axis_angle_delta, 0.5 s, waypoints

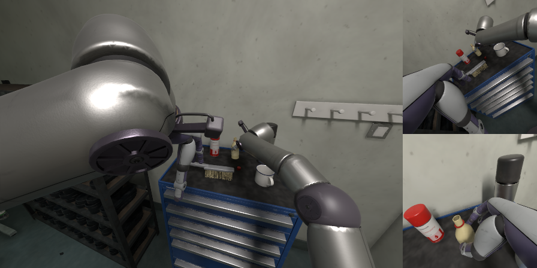R 751 -52 1109, 34 58 -74, 80 -59 -10, 13, tips 16 24 137, 25 75 138, 5 32 78, -11 28 71. L 307 94 1266, 0 0 -100, -100 6 0, 106, tips 17 12 136, 28 -115 137, 6 -116 138, -18 -116 134. Camera 61 18 1480, 90 17 -40, 19 -98 0

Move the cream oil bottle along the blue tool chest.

right position: -9.4 0.1 1.4; rotation: 0.07 0.27 0.96 21.5; gripper: 0.0; thumb: 0.4 1.8 -0.4; index: -0.2 -1.8 -0.5; middle: 0.0 0.0 0.0; ring: 0.0 0.0 0.0
left position: 0.0 0.0 0.0; rotation: 0.66 -0.72 -0.23 0.1
